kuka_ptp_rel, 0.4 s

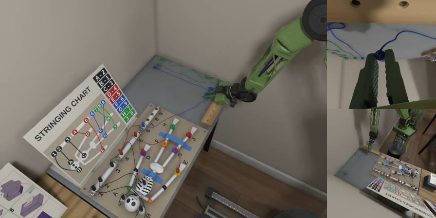R joints 3 43 124 149 40 -7, 885 31 47, 72 29 -63, -51 84 -20, 12. Torso joints 548. Base. Camera 400 695 979, 47 -38 -80, -62 -78 0

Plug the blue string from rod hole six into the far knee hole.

PTP_REL {A1 -1.84, A2 -2.04, A3 -0.17, A4 -8.51, A5 -0.83, A6 -17.17}
GRIP(0.4)
